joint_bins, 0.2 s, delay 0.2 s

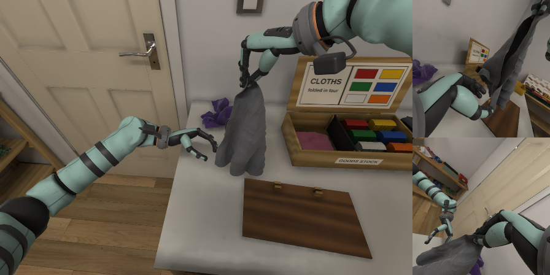R joints 90 60 -47 112 108 -73 41, 488 -36 371, 14 21 -97, 54 80 26, 0, tips 13 35 105, 19 40 105, 4 37 105. L joints 45 40 -34 90 135 -61 27, 481 34 161, -55 -78 -30, -81 58 -1, 29, tips 13 -19 105, 18 -60 106, 3 -61 106. Torso joints 221. Base. Head 5 38. Camera 159 8 564, 68 7 -73, 9 -100 -1

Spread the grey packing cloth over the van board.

128 128 128 128 128 128 128 1 128 128 128 128 128 128 128 128 128 126 127 125 133 121 134 131 93 128 128 128 128 128 128 128 128 128 128 128 128 128 128 128
